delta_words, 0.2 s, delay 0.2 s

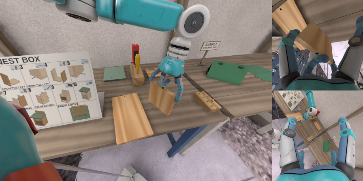R 452 -192 -7, -54 46 71, 82 6 57, 126, tips 0 -73 123, 72 0 123, 0 72 123, -72 0 123. L 104 240 268, -17 97 -14, 76 22 61, 67, tips 0 98 105, 63 0 123, 0 17 79, -64 0 124. Base. Head 35 42. Camera 1243, 0 67 74, 100 0 0

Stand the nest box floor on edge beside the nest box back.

R right 0t500500500r500500500 L right 4 down 28 near 5 cw 5 open 1t500501500i478500502m500500500r523500502 B500500500 E500500
